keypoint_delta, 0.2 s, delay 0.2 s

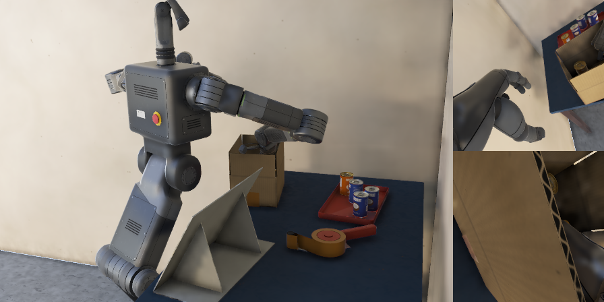R 144 752 1969, 28 95 -17, -25 24 94, 47, tips 15 15 124, 24 78 125, 6 77 126, -10 43 56, -22 42 51. L -58 478 2286, 18 98 -1, -98 18 7, 75, tips 15 -2 124, 24 -92 125, 6 -91 125, -10 -40 66, -21 -39 59. Base. Camera 1592, -1 30 95, 100 4 0

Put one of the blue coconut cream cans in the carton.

R500499500501499495499501505t500497500i500503500m500503500r500500500l501499501 L500500500496501500505500500t500500500i500500500m500500500r500500500l500500500 B500500500
